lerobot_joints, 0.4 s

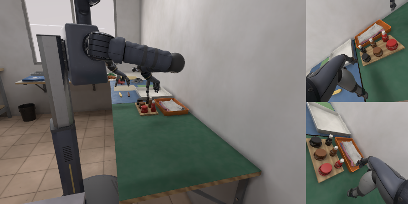R joints 79 21 -101 114 35 -76 85, 476 26 208, 5 -1 -100, 95 30 4, 82, tips 15 -2 124, 24 95 126, 6 95 125, -10 40 66, -22 39 59. L joints 71 98 -100 135 38 -40 54, 376 355 201, 0 0 -100, -99 11 0, 96, tips 15 11 123, 24 -101 126, 6 -104 126, -10 -40 66, -21 -39 59. Torso joints 814. Base. Camera -120 -930 522, 51 80 -33, 85 -53 3
{"right_j1.pos": 79.1, "right_j2.pos": 21.0, "right_j3.pos": -100.6, "right_j4.pos": 113.9, "right_j5.pos": 34.6, "right_j6.pos": -76.0, "right_j7.pos": 85.3, "right_grip.pos": 85, "right_thumb_x.pos": 14.7, "right_thumb_y.pos": -1.9, "right_thumb_z.pos": 124.4, "right_index_x.pos": 23.9, "right_index_y.pos": 95.2, "right_index_z.pos": 125.7, "right_middle_x.pos": 6.5, "right_middle_y.pos": 95.0, "right_middle_z.pos": 125.0, "right_ring_x.pos": -9.8, "right_ring_y.pos": 40.2, "right_ring_z.pos": 65.8, "right_little_x.pos": -21.7, "right_little_y.pos": 39.2, "right_little_z.pos": 59.2, "left_j1.pos": 70.9, "left_j2.pos": 97.6, "left_j3.pos": -100.4, "left_j4.pos": 134.9, "left_j5.pos": 38.1, "left_j6.pos": -40.4, "left_j7.pos": 54.2, "left_grip.pos": 100, "left_thumb_x.pos": 14.5, "left_thumb_y.pos": 10.9, "left_thumb_z.pos": 123.4, "left_index_x.pos": 23.6, "left_index_y.pos": -101.0, "left_index_z.pos": 125.8, "left_middle_x.pos": 6.2, "left_middle_y.pos": -103.7, "left_middle_z.pos": 125.7, "left_ring_x.pos": -9.7, "left_ring_y.pos": -40.2, "left_ring_z.pos": 65.9, "left_little_x.pos": -20.9, "left_little_y.pos": -39.2, "left_little_z.pos": 59.5, "t1.pos": 814.3, "forward.pos": 0.0, "left.pos": 0.0, "turn_left.pos": 0.0}

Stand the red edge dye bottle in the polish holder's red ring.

{"right_j1.pos": 78.8, "right_j2.pos": 26.3, "right_j3.pos": -99.6, "right_j4.pos": 121.6, "right_j5.pos": 36.4, "right_j6.pos": -80.7, "right_j7.pos": 88.8, "right_grip.pos": 100, "right_thumb_x.pos": 14.6, "right_thumb_y.pos": -10.9, "right_thumb_z.pos": 123.4, "right_index_x.pos": 23.9, "right_index_y.pos": 104.4, "right_index_z.pos": 124.7, "right_middle_x.pos": 6.5, "right_middle_y.pos": 104.9, "right_middle_z.pos": 125.1, "right_ring_x.pos": -9.8, "right_ring_y.pos": 40.2, "right_ring_z.pos": 65.9, "right_little_x.pos": -21.1, "right_little_y.pos": 38.9, "right_little_z.pos": 58.4, "left_j1.pos": 70.9, "left_j2.pos": 97.6, "left_j3.pos": -100.3, "left_j4.pos": 134.9, "left_j5.pos": 38.2, "left_j6.pos": -40.4, "left_j7.pos": 54.1, "left_grip.pos": 100, "left_thumb_x.pos": 14.6, "left_thumb_y.pos": 11.0, "left_thumb_z.pos": 123.5, "left_index_x.pos": 23.8, "left_index_y.pos": -104.0, "left_index_z.pos": 124.8, "left_middle_x.pos": 6.1, "left_middle_y.pos": -103.9, "left_middle_z.pos": 125.7, "left_ring_x.pos": -9.7, "left_ring_y.pos": -40.1, "left_ring_z.pos": 65.9, "left_little_x.pos": -21.5, "left_little_y.pos": -39.3, "left_little_z.pos": 59.0, "t1.pos": 814.1, "forward.pos": 0.0, "left.pos": 0.0, "turn_left.pos": 0.0}
